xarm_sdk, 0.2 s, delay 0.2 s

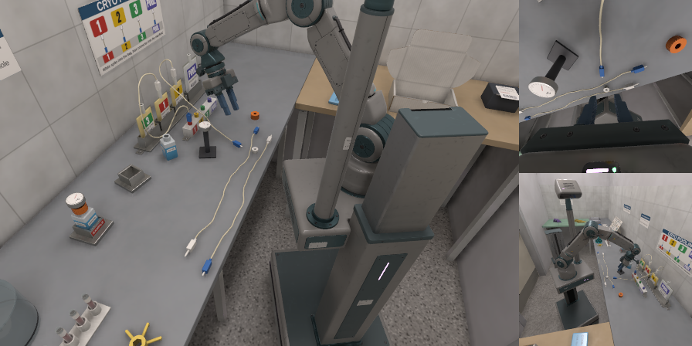R 332 382 139, -31 -33 -89, 73 -68 0, 32. Base. Camera -594 397 711, 72 -9 -69, -10 -99 3
arm.set_servo_cartesian([331.9, 381.6, 139.2, 179.9, 26.9, 47.1])
arm.set_gripper_position(245)
base.move(0.0, 0.0, 0.0)

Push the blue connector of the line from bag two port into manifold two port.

arm.set_servo_cartesian([311.8, 369.5, 67.4, 179.8, 40.1, 44.9])
